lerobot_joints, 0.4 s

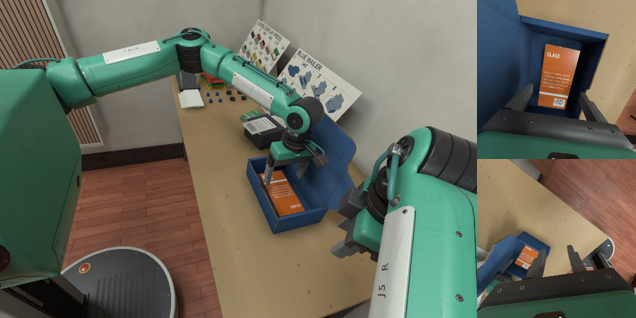R joints 100 45 -81 90 -77 98 -87, 627 -242 215, 1 16 -99, -70 -70 -12, 44. L joints 101 13 -103 75 104 -83 -30, 664 14 90, -1 -1 -100, -100 -1 1, 95. Torso joints 530. Base. Camera 365 -372 573, 27 68 -68, 95 -29 8
{"right_j1.pos": 99.8, "right_j2.pos": 45.2, "right_j3.pos": -81.4, "right_j4.pos": 90.3, "right_j5.pos": -76.8, "right_j6.pos": 98.2, "right_j7.pos": -87.3, "right_grip.pos": 40, "left_j1.pos": 101.2, "left_j2.pos": 13.4, "left_j3.pos": -103.0, "left_j4.pos": 75.0, "left_j5.pos": 103.7, "left_j6.pos": -82.6, "left_j7.pos": -30.3, "left_grip.pos": 86, "t1.pos": 529.9, "forward.pos": 0.0, "left.pos": 0.0, "turn_left.pos": 0.0}

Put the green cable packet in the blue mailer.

{"right_j1.pos": 99.8, "right_j2.pos": 45.1, "right_j3.pos": -81.4, "right_j4.pos": 90.2, "right_j5.pos": -76.8, "right_j6.pos": 98.2, "right_j7.pos": -87.3, "right_grip.pos": 40, "left_j1.pos": 105.7, "left_j2.pos": 23.9, "left_j3.pos": -103.7, "left_j4.pos": 83.4, "left_j5.pos": 105.3, "left_j6.pos": -84.3, "left_j7.pos": -13.6, "left_grip.pos": 70, "t1.pos": 529.4, "forward.pos": 0.0, "left.pos": 0.1, "turn_left.pos": 0.0}
